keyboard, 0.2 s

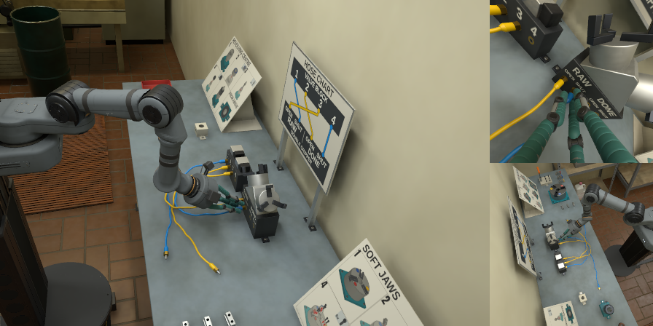R 82 968 946, 74 61 28, 57 -79 21, 16. Base. Camera 1025, 7 63 77, 99 -11 0

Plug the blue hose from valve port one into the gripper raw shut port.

> d5 w2 x16
